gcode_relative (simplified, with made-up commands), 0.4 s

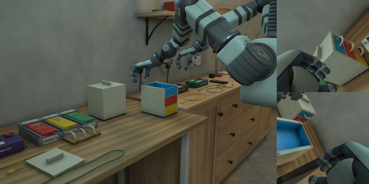R 510 -149 227, 14 5 -99, 91 39 15, 19, tips 13 23 104, 18 55 105, 3 55 105, -10 55 102. L 588 107 182, 19 23 -95, -93 -26 -25, 19, tips 12 -23 104, 18 -56 106, 4 -55 105, -10 -56 102. Base. Camera -169 980 399, 64 -73 -23, -75 -66 0

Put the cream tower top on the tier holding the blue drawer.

T1 G91 G1 X-0.5 Y0.0 Z0.2 A0.0 B0.0 C0.0 S19.5
T2 G91 G1 X-2.3 Y11.0 Z-1.1 A-0.3 B0.1 C-0.3 S25.5
T2 M100 (thumb) 0.1 4.1 0.0
T2 M100 (index) -1.0 -3.9 0.0
T2 M100 (middle) 0.0 -4.4 0.0
T2 M100 (ring) 0.0 -4.4 0.0
